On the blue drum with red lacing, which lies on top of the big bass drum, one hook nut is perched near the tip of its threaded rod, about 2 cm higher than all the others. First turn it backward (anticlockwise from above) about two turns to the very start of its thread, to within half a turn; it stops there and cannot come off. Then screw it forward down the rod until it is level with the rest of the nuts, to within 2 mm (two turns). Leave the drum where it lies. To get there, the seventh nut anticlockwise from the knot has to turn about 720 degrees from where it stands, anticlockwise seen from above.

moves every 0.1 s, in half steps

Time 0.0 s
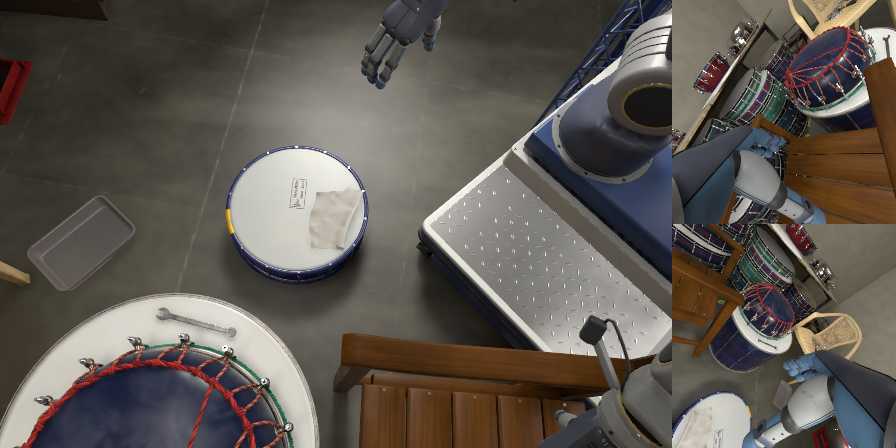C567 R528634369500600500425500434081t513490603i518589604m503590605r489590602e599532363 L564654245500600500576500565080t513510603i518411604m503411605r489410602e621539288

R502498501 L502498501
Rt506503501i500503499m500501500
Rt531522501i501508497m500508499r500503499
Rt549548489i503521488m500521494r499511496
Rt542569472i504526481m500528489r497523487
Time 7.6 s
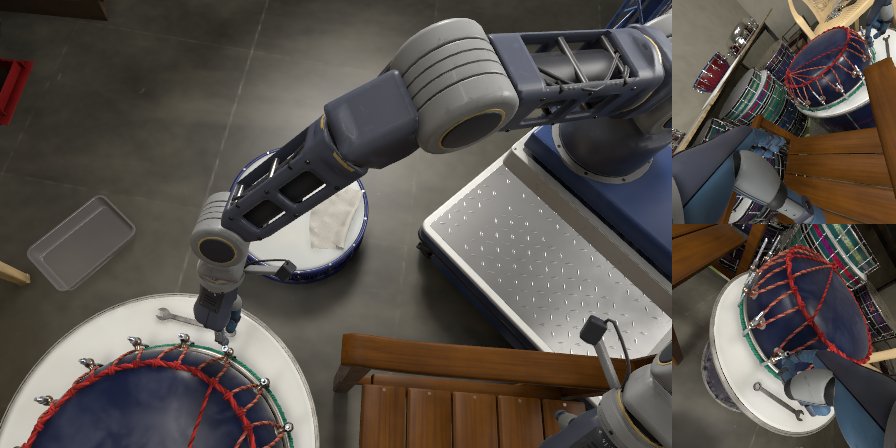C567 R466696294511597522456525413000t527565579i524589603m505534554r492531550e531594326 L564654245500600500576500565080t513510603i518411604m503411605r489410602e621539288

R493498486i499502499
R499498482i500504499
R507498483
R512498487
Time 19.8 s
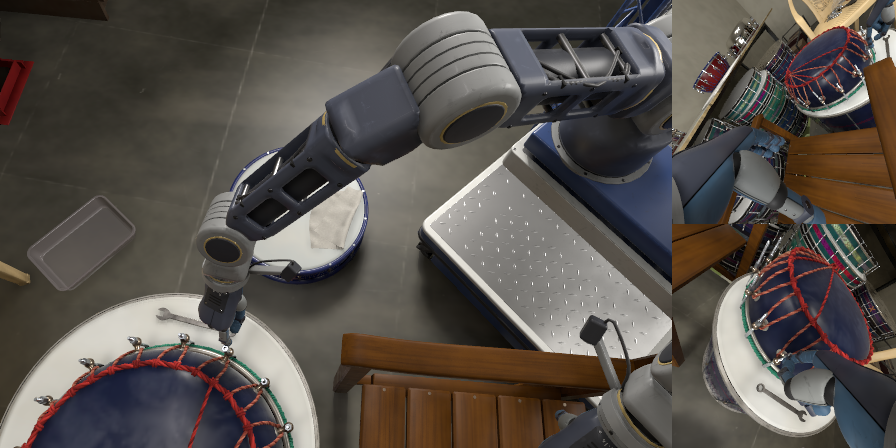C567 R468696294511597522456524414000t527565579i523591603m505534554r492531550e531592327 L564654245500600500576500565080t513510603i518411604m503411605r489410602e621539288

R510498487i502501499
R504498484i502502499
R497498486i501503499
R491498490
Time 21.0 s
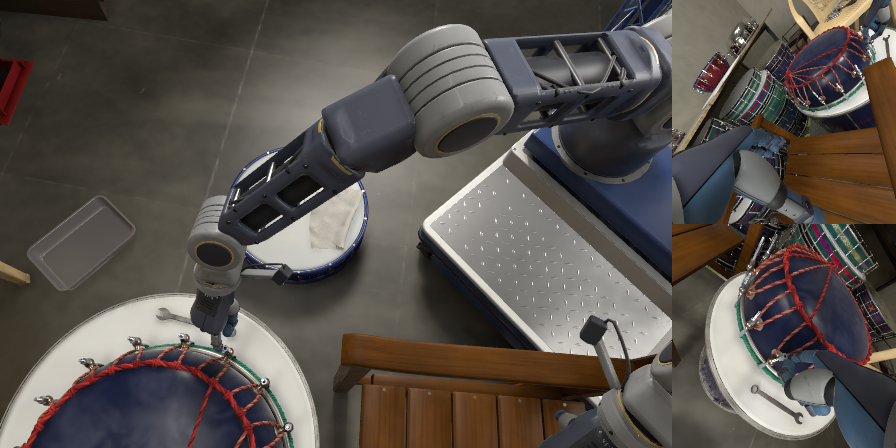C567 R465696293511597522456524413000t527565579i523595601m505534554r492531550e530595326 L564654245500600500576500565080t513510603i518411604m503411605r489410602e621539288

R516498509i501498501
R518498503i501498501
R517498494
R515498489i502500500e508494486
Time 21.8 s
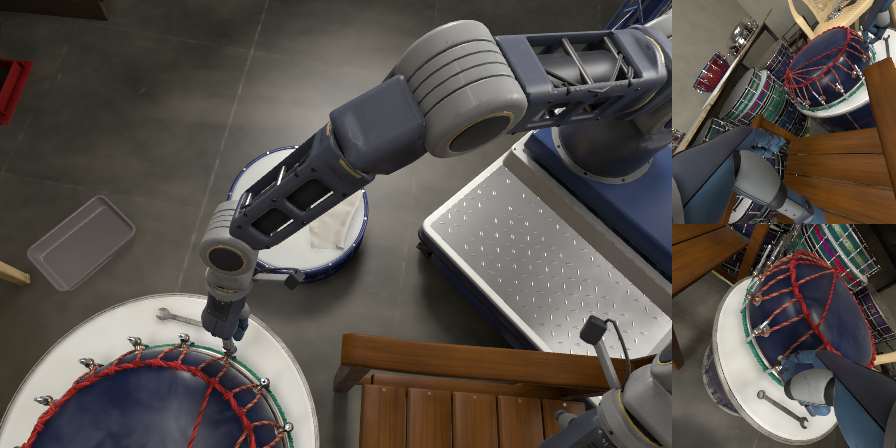C567 R469696291511597522456524413000t527565579i525590603m505534554r492531550e532593324 L564654245500600500576500565080t513510603i518411604m503411605r489410602e621539288

R488498493i499502499
R486496498i498502499
R485496505
R487498510i498501499
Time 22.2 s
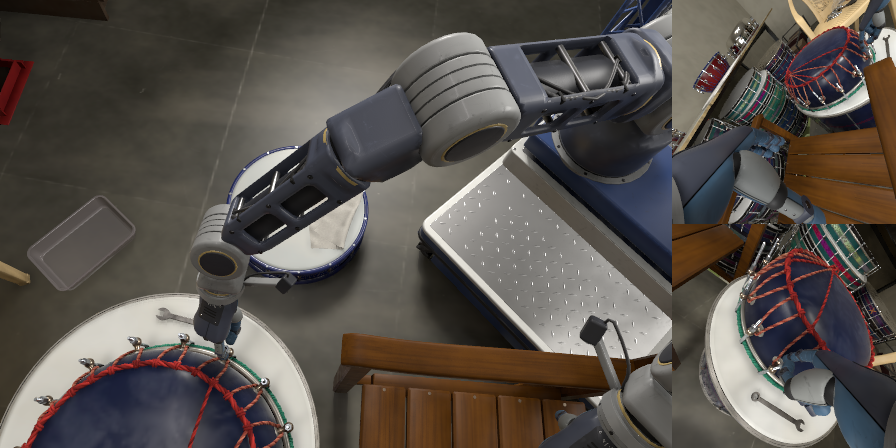C567 R466696290511597522456524413000t527565579i525594601m505534554r492531550e531595323 L564654245500600500576500565080t513510603i518411604m503411605r489410602e621539288

R492500514i498499500
R498498516i499499500
R503498514i499497501
Ri500500501
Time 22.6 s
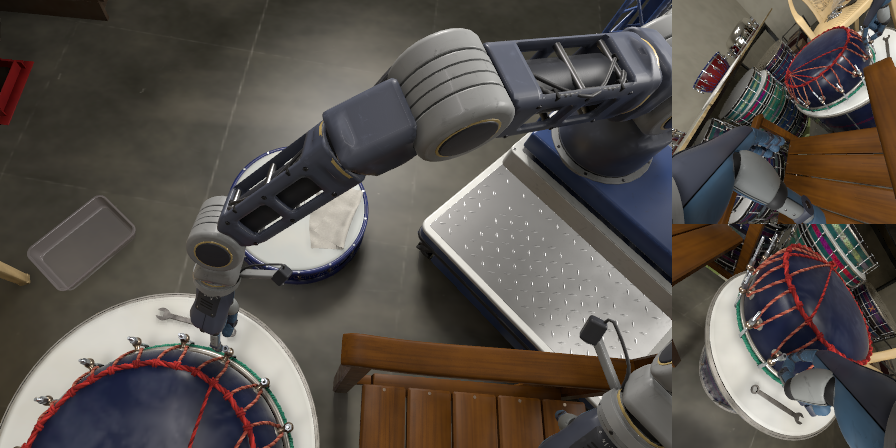C567 R465696293511597522456524413000t527565579i523594601m505534554r492531550e530595325 L564654245500600500576500565080t513510603i518411604m503411605r489410602e621539288

R502498501i501500500
Ri501498501
hold
R506498502i501498501
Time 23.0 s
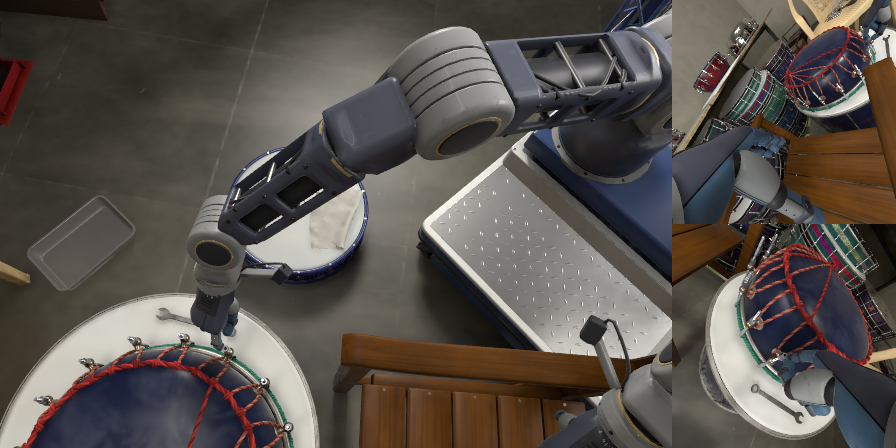C567 R465696293511597522456524414000t527565579i523593602m505534554r492531550e530595325 L564654245500600500576500565080t513510603i518411604m503411605r489410602e621539288

R510498508
R514498508
R516498502i502499501
R517498496
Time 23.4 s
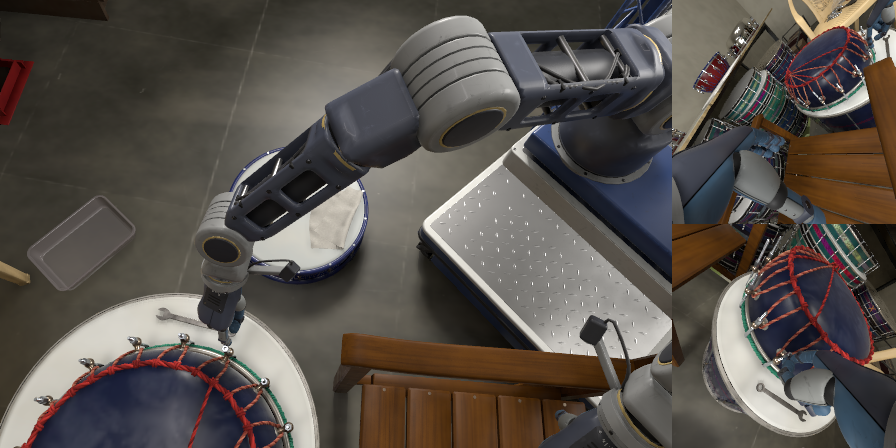C567 R468696294511597522456524414000t527565579i524591603m505534554r492531550e531593326 L564654245500600500576500565080t513510603i518411604m503411605r489410602e621539288

R515498491i502501500
R510498487
R502496484i500501499
R497498486i499501499
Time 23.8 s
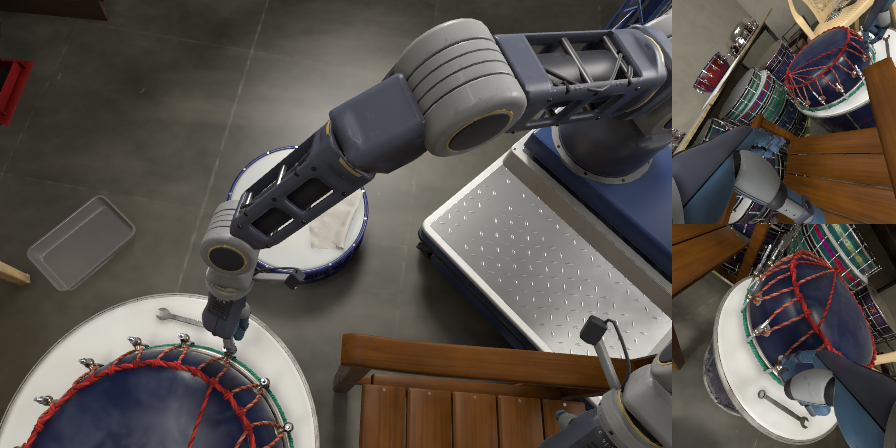C567 R469696291511597522456524413000t527565579i525591603m505534554r492531550e532592325 L564654245500600500576500565080t513510603i518411604m503411605r489410602e621539288

R492498488
R487498495
R486498498i499501499
R485498505i499501500
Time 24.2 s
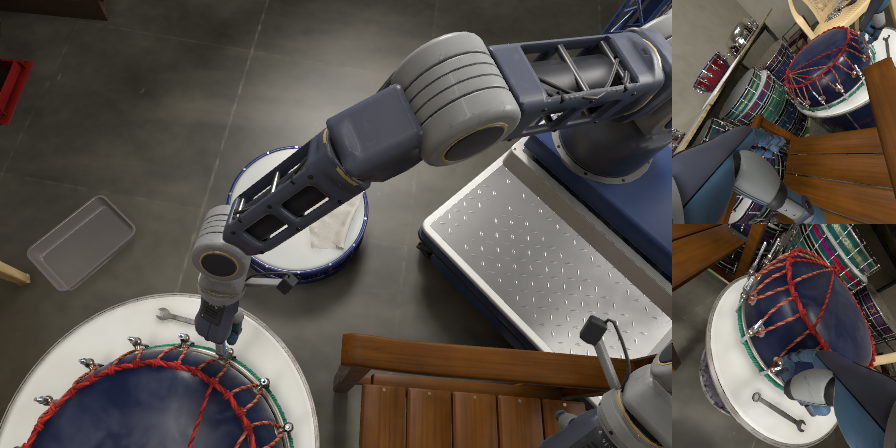C567 R466697289511597522456524413000t527565579i525593601m505534554r492531550e531595323 L564654245500600500576500565080t513510603i518411604m503411605r489410602e621539288

R487498510i498500500
R491498516
R500498517i499498501
R507498516
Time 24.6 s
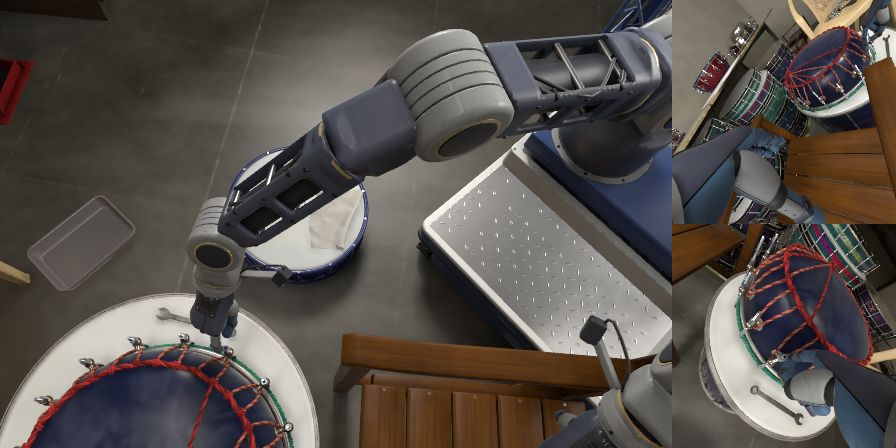C567 R465697293511597522456524413000t527565579i523594601m505534554r492531550e530596325 L564654245500600500576500565080t513510603i518411604m503411605r489410602e621539288

R510498513i500497501
R514498508i501497501
R518498503
R517498496
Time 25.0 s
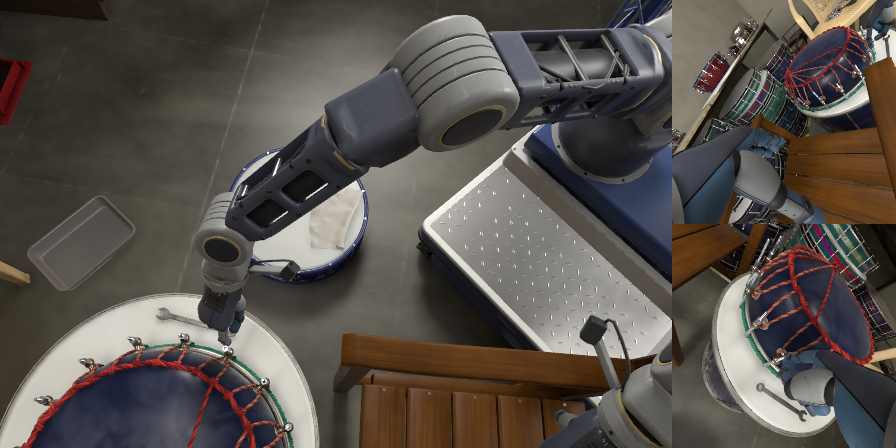C567 R468697294511597522456524414000t527565579i523590603m505534554r492531550e531593326 L564654245500600500576500565080t513510603i518411604m503411605r489410602e621539288

R515498491i502501500
R510498487
R502496484
R497498486i500502499
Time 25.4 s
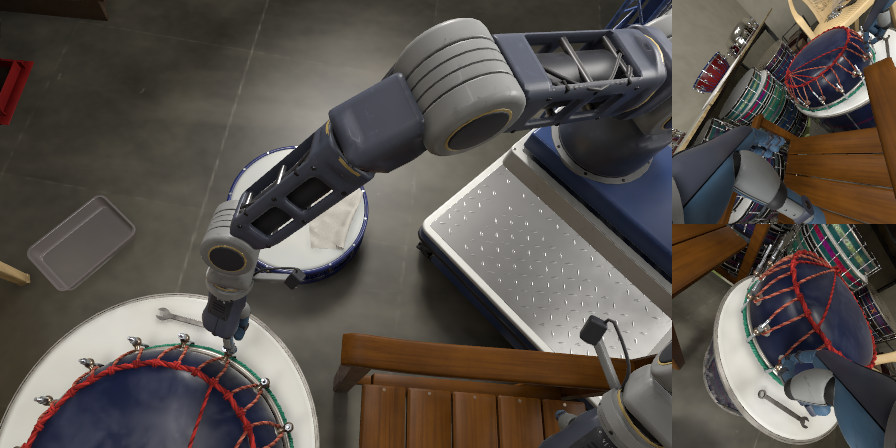C567 R469696291511597521456524413000t527565579i525591603m505534554r492531550e531592325 L564654245500600500576500565080t513510603i518411604m503411605r489410602e621539288

R492498488
R488498493i499502499
R484496498
R485498505
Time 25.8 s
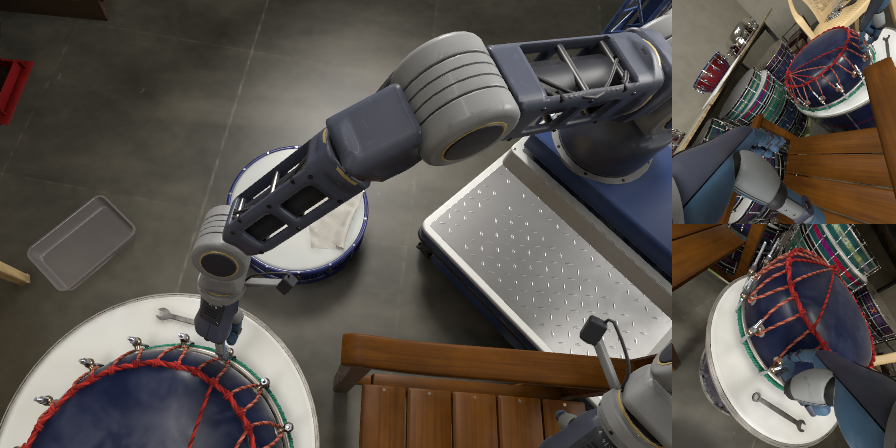C567 R466696289511597522456524413000t527565579i525594601m505534554r492531550e531595324 L564654245500600500576500565080t513510603i518411604m503411605r489410602e621539288

R489498511
R494498515
R498498516i499498501
R504498517i499497501
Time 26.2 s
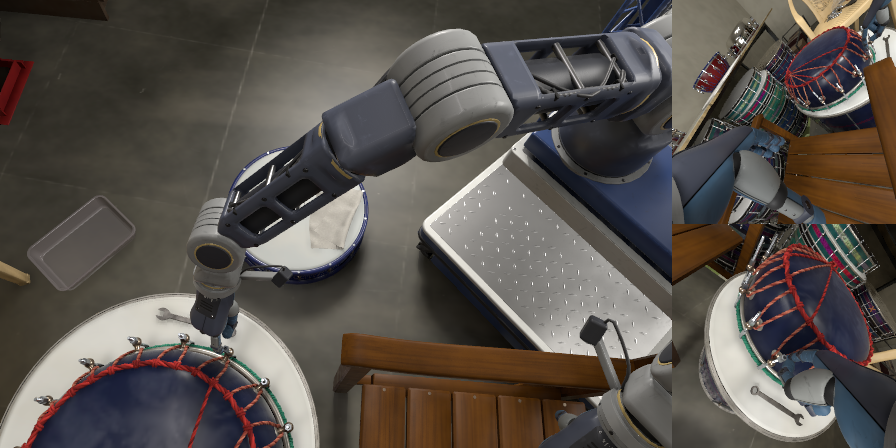C567 R465697292511597522456524413000t527565579i523595601m505534554r492531550e530596325 L564654245500600500576500565080t513510603i518411604m503411605r489410602e621539288

R511498515
R516498509i500497501
R517498500i501498501
R517498494
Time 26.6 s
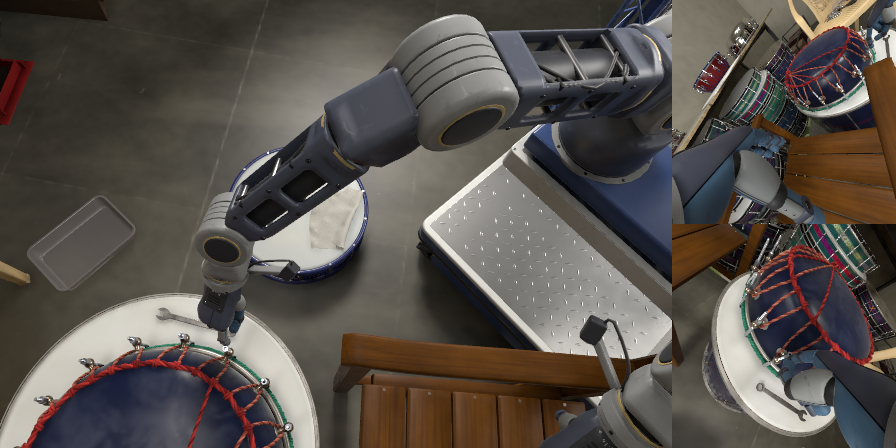C567 R468697294511597522456524414000t527565579i522590603m505534554r492531550e531593327 L564654245500600500576500565080t513510603i518411604m503411605r489410602e621539288

R515498489i502500500
R510498487i502501500
R502498484i502502499
R495498485i502503499
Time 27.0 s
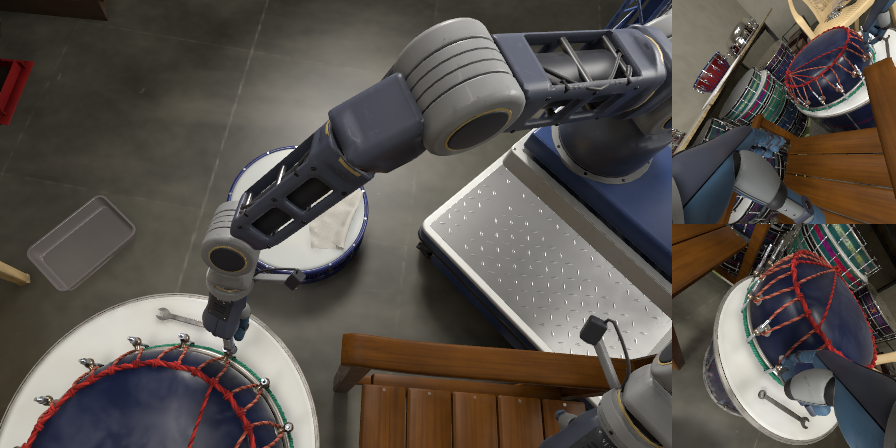C567 R469697291511597522456524413000t527565579i525590603m505534554r492531550e531593325 L564654245500600500576500565080t513510603i518411604m503411605r489410602e621539288

R491498490i501503499
R490498494i499502499
R486496498
R485498505
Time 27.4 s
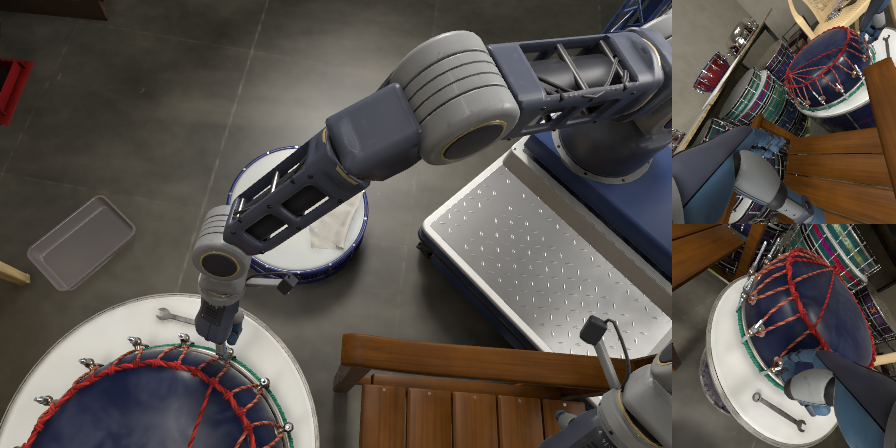C567 R466697289511597522456524413000t527565579i525594601m505534554r492531550e531595324 L564654245500600500576500565080t513510603i518411604m503411605r489410602e621539288

R487498510
R492498514i499499501
R497498518
R503498514
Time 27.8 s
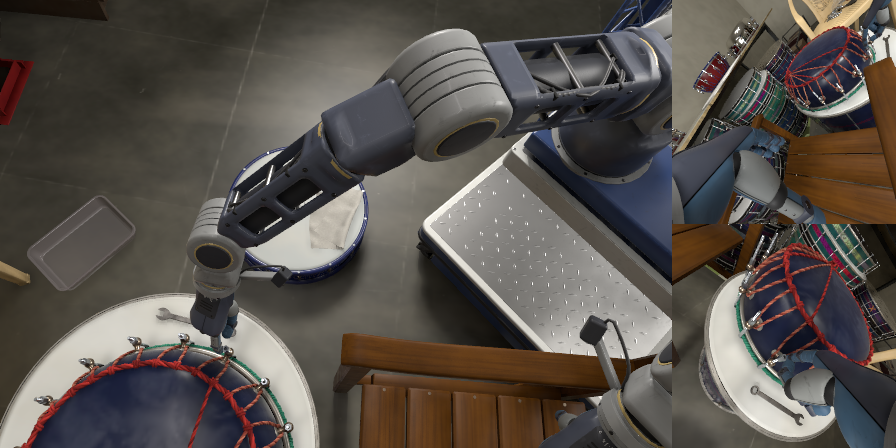C567 R465697293511597522456524413000t527565579i524594601m505534554r492531550e530596325 L564654245500600500576500565080t513510603i518411604m503411605r489410602e621539288

Ri500497501
R502498501
Ri500497501
Ri501498501
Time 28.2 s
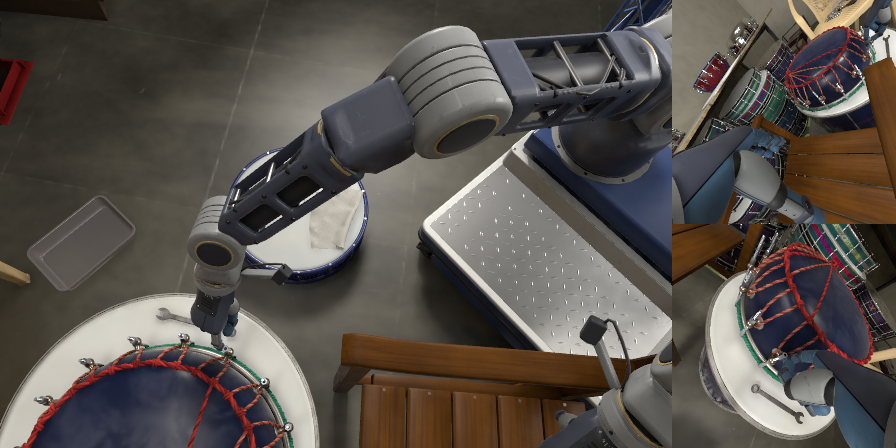C567 R465697293511597522456524414000t527565579i523592602m505534554r492531550e530596326 L564654245500600500576500565080t513510603i518411604m503411605r489410602e621539288

Ri501498501
R506498502
R510498506
R514498508
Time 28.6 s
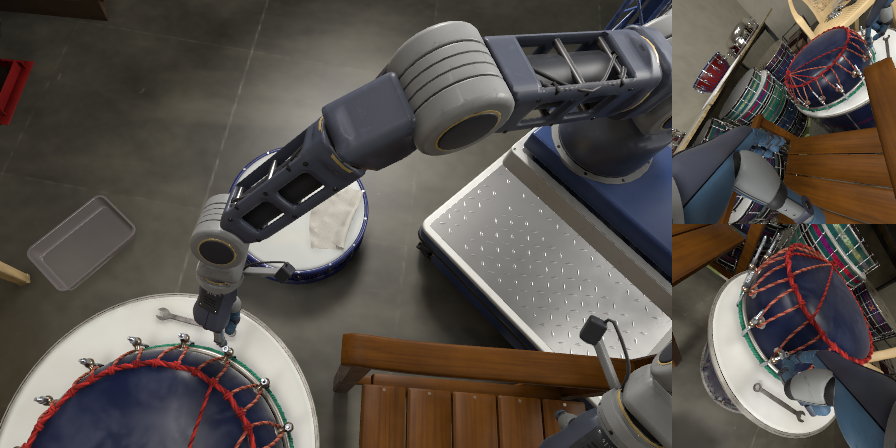C567 R466697294511597522456524414000t527565579i523591603m505534554r492531550e530595326 L564654245500600500576500565080t513510603i518411604m503411605r489410602e621539288

R516498502i502500500
R517496496i502500500
R515496491
R509498489i501502499
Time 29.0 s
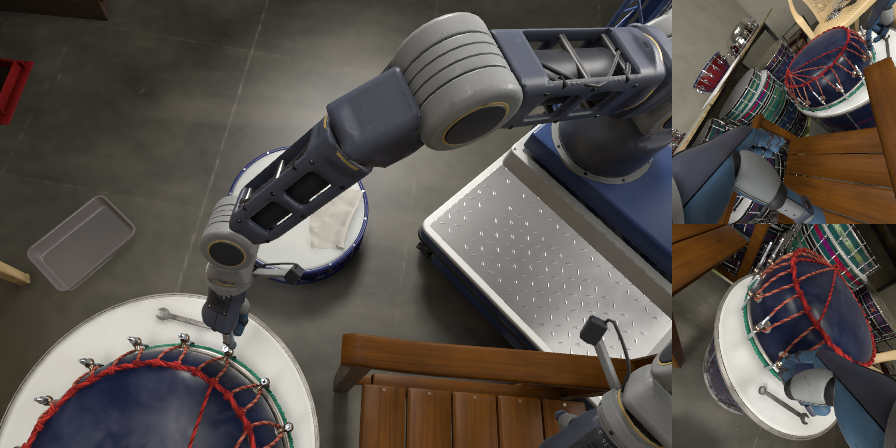C567 R469697293511597522456524413000t527565579i525590603m505534554r492531550e531592326 L564654245500600500576500565080t513510603i518411604m503411605r489410602e621539288

R502498486i500501499
R497498486
R492498488i499502499
R488498493
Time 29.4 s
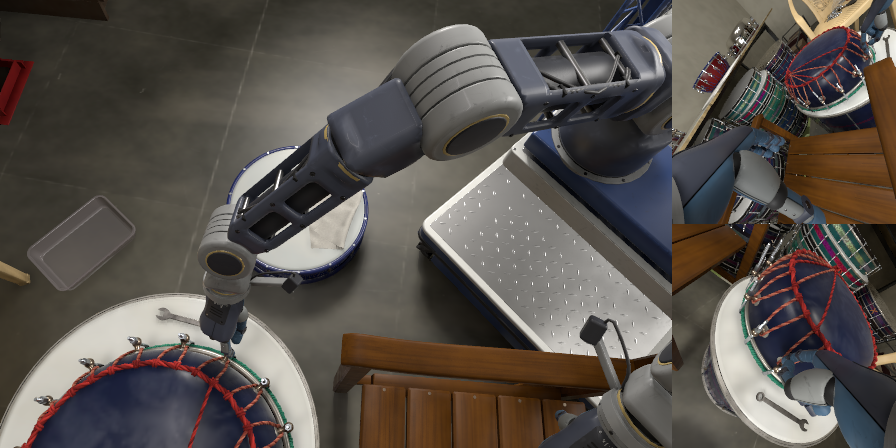C567 R468697290511597522456524413000t527565579i525591602m505534554r492531550e531594324 L564654245500600500576500565080t513510603i518411604m503411605r489410602e621539288

R486498498
R487498506i498501500e499512493
R487498512
R492498514
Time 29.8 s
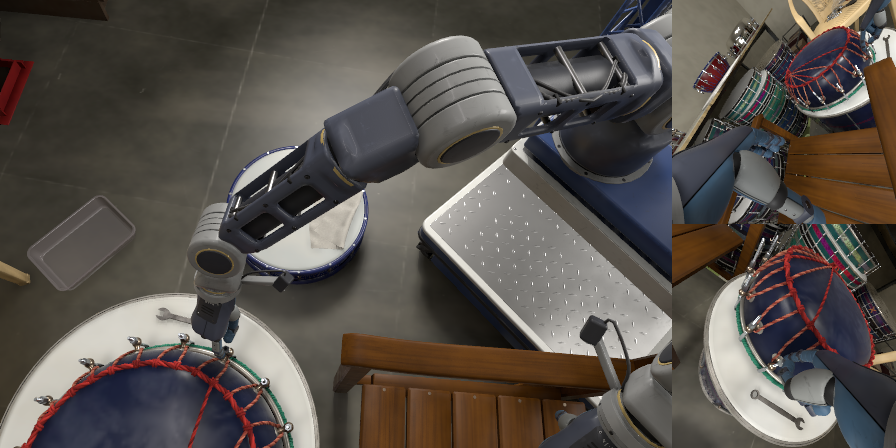C567 R465697291511597522456524413000t527565579i524595601m505534554r492531550e531596323 L564654245500600500576500565080t513510603i518411604m503411605r489410602e621539288

R498498516
R506498513i500497501
R510498513
R515498510
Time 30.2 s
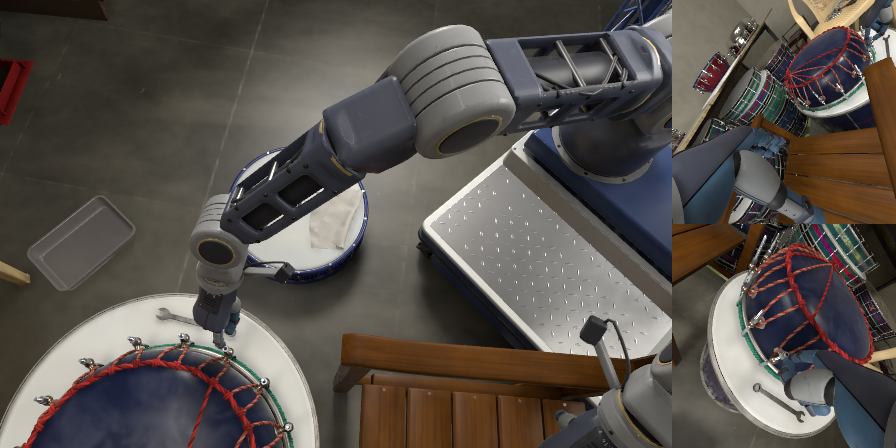C567 R466697294511597522456524414000t527565579i523592602m505534554r492531550e530595325 L564654245500600500576500565080t513510603i518411604m503411605r489410602e621539288

R518498503i501498501
R517498496
R515496491i502500500
R510498487i502501499
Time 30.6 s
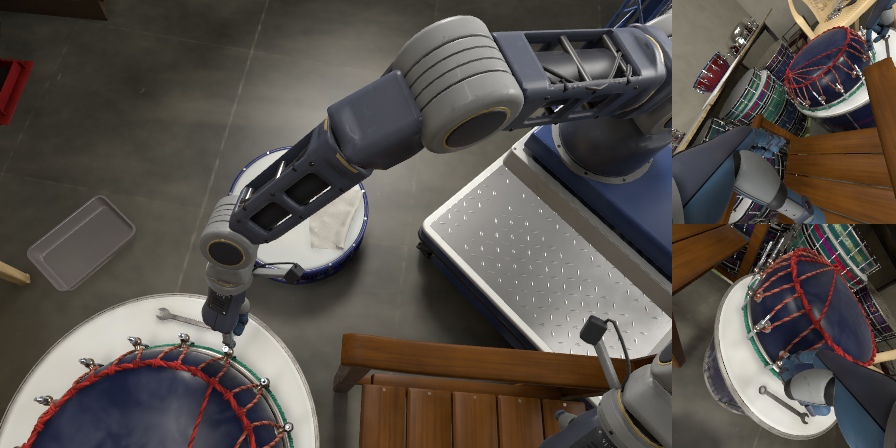C567 R469697293511597521456524413000t527565579i524590603m505534554r492531550e531592325 L564654245500600500576500565080t513510603i518411604m503411605r489410602e621539288

R502498484i502502499
R497498486i501503499
R492498488i500503499
R488498493i499503499
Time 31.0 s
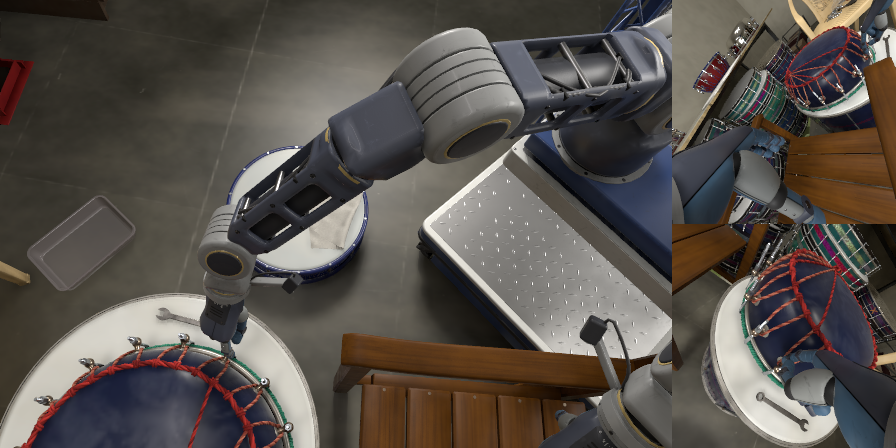C567 R468697290511597522456524413000t527565579i526592602m505534554r492531550e531594323 L564654245500600500576500565080t513510603i518411604m503411605r489410602e621539288

R486496498
R485498505i498501500
R487498510
R494498515
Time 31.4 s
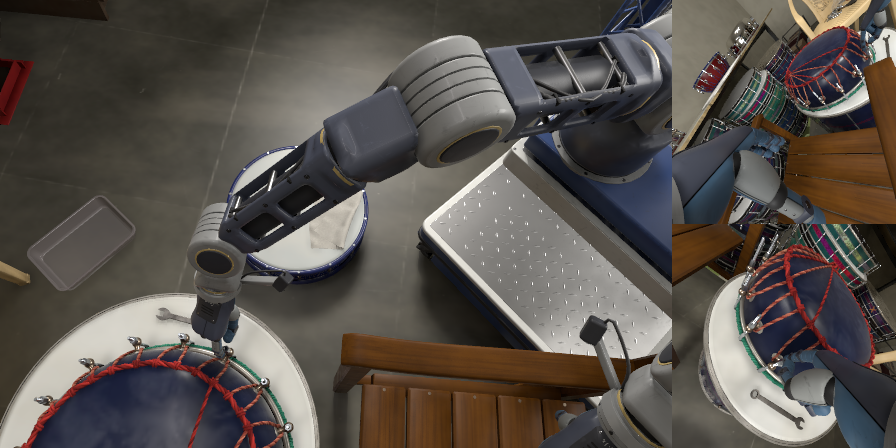C567 R465697291511597522456524413000t527565579i524595601m505534554r492531550e531596324 L564654245500600500576500565080t513510603i518411604m503411605r489410602e621539288

R500498517
R504498517
R510498513i500497501
R514498508
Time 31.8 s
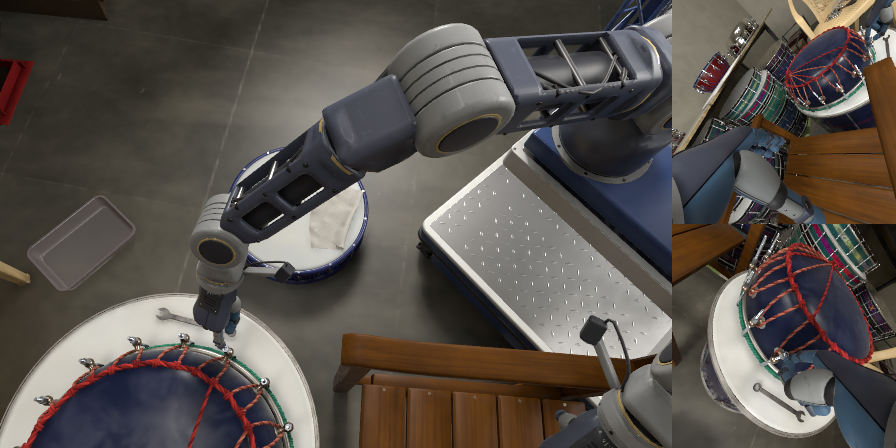C567 R466697294511597522456524414000t527565579i522593602m505534554r492531550e530595326 L564654245500600500576500565080t513510603i518411604m503411605r489410602e621539288

R518498503i501497501
R517498494
R515498489
R510498487i502501499
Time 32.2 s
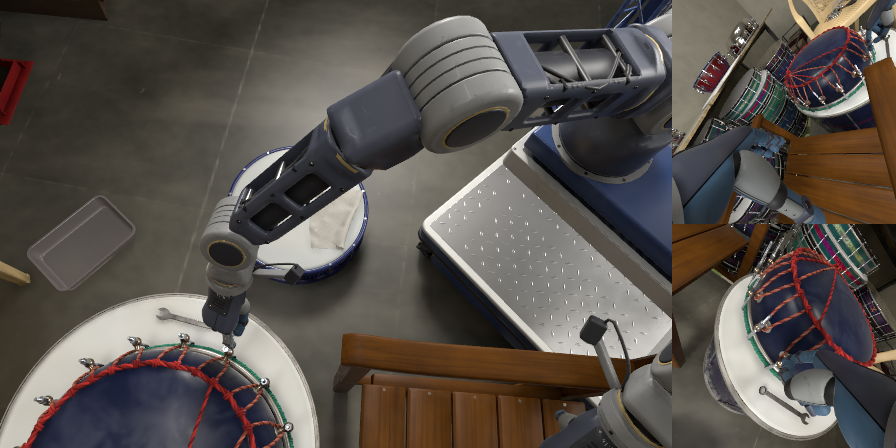C567 R469697293511597522456524413000t527565579i523590603m505534554r492531550e531593326 L564654245500600500576500565080t513510603i518411604m503411605r489410602e621539288

R502496486i502502499
R497498486
R492498488
R488498493i499502500
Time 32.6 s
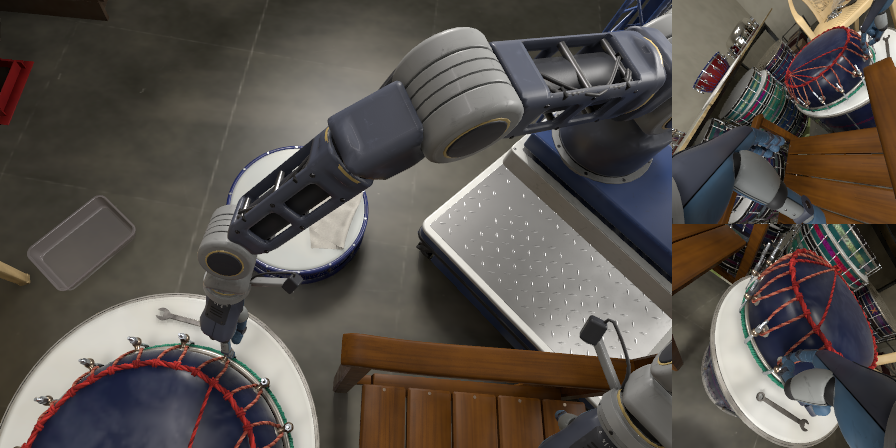C567 R468697290511597522456524413000t527565579i526591602m505534554r492531550e531594324 L564654245500600500576500565080t513510603i518411604m503411605r489410602e621539288

R486496498
R487498506
R489498511i498499500
R492498514
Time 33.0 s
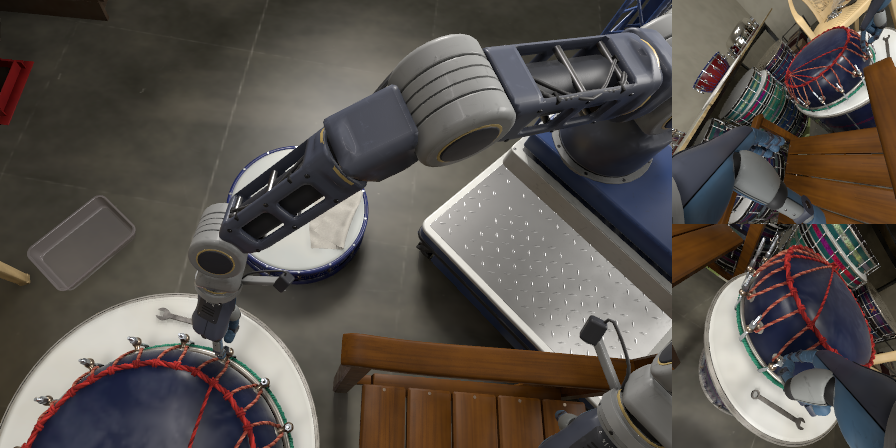C567 R465697290511597522456524413000t527565579i525595601m505534554r492531550e531596324 L564654245500600500576500565080t513510603i518411604m503411605r489410602e621539288

R498498516i498497501
R501498513
Ri500496501
Ri501497501
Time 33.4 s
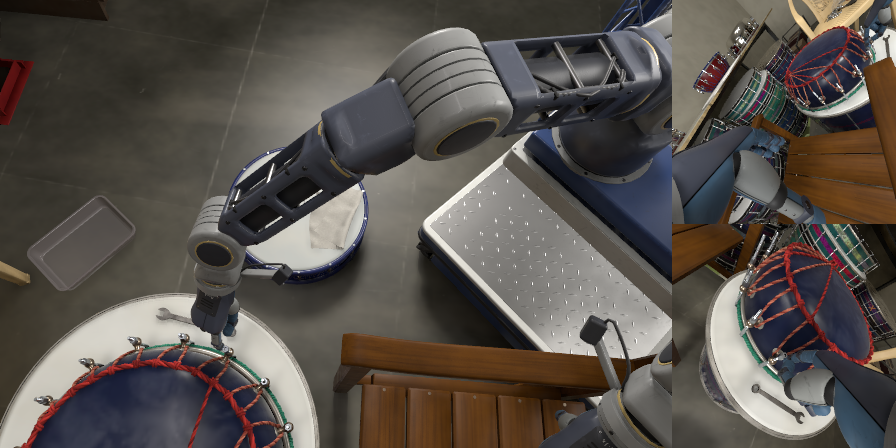C567 R465697293511597522456524414000t527565579i523591602m505534554r492531550e530596325 L564654245500600500576500565080t513510603i518411604m503411605r489410602e621539288

hold
Ri501499501
R506498502i502499500
R510498506
R515498506i502500500
R518498503
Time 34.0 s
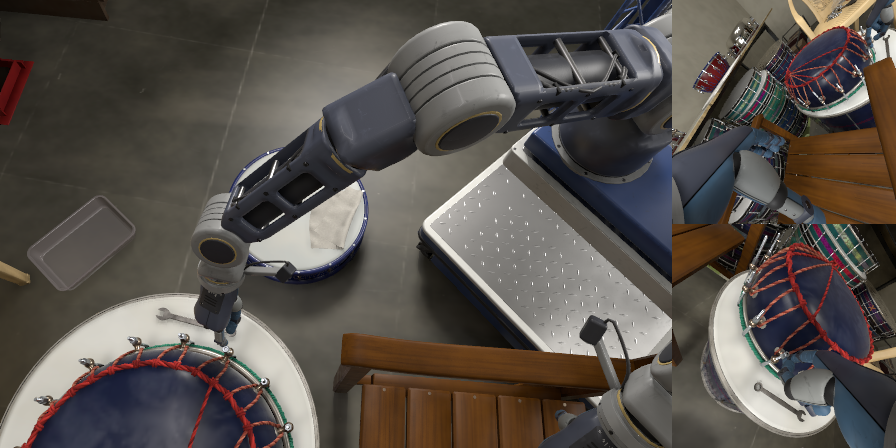C567 R466697294511597522456524414000t527565579i523590602m505534554r492531550e530594326 L564654245500600500576500565080t513510603i518411604m503411605r489410602e621539288

R517498496
R512498492i502502499
R510498487
R504498484i501503499
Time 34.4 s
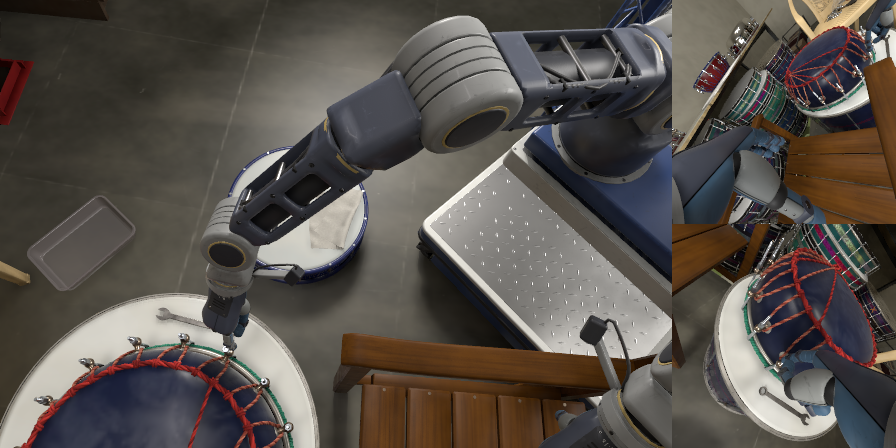C567 R469697292511597522456524413000t527565579i525591602m505534554r492531550e531593325 L564654245500600500576500565080t513510603i518411604m503411605r489410602e621539288

R497498486i500502499
R491498490i499501500
R490498494
R486498498i498500500
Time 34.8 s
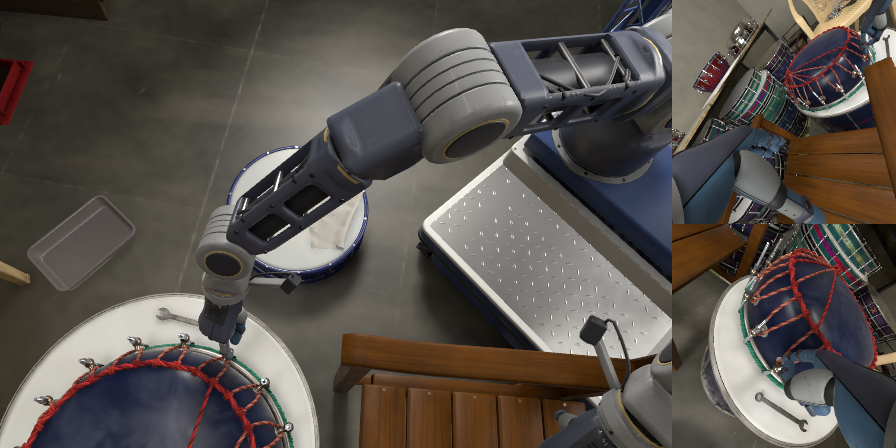C567 R468697290511597522456524413000t527565579i526593602m505534554r492531550e531595324 L564654245500600500576500565080t513510603i518411604m503411605r489410602e621539288

R485498505
R487498510
R492498514i498498501
R500498517
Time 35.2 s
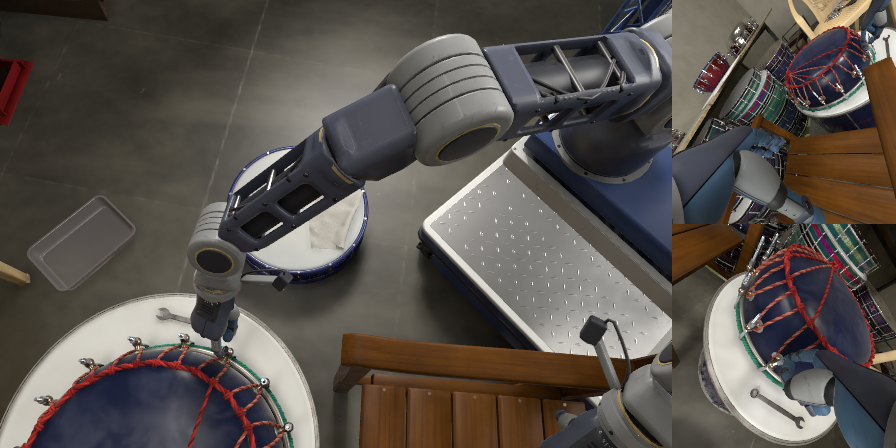C567 R465697291511597522456524413000t527565579i524594601m505534554r492531550e530597324 L564654245500600500576500565080t513510603i518411604m503411605r489410602e621539288

R507498516i499497501
R510498513i500496501
R514498508i501497501
R516498502
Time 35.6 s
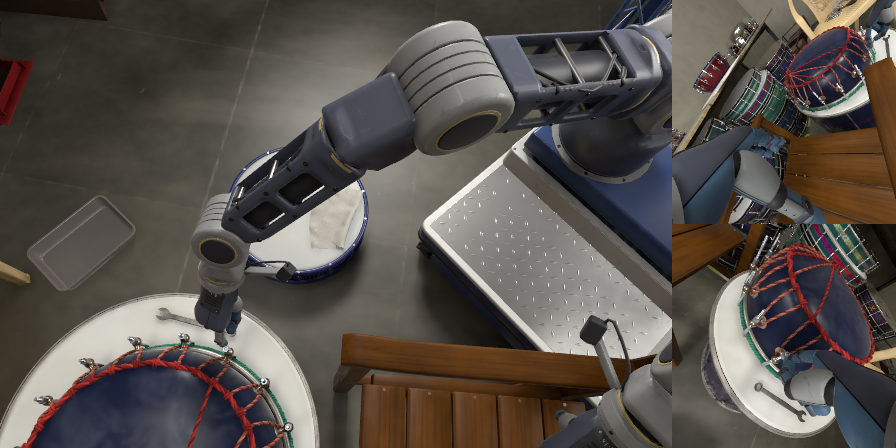C567 R466697294511597522456524414000t527565579i522591602m505534554r492531550e530594326 L564654245500600500576500565080t513510603i518411604m503411605r489410602e621539288

R517498496i502499501
R515496491i502500500
R509496489i501501500
R502498486i500502499
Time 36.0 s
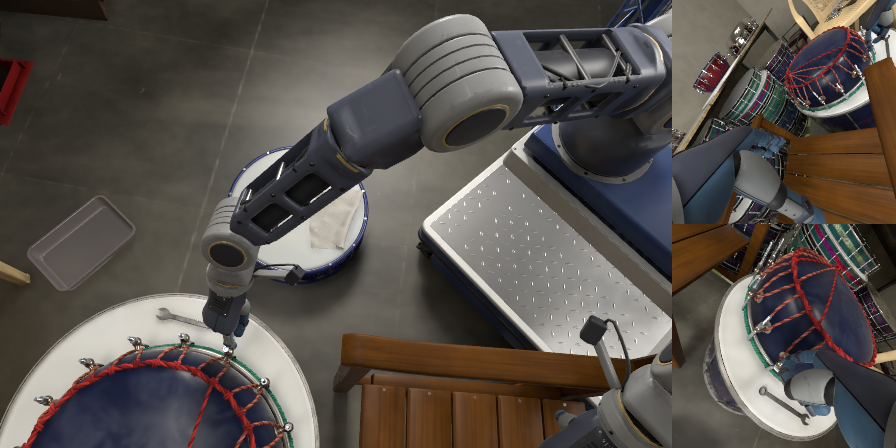C567 R469697292511597522456524413000t527565579i524590603m505534554r492531550e531592326 L564654245500600500576500565080t513510603i518411604m503411605r489410602e621539288

R497498486i500503499
R492498488
R488498493i499503499
R486498498
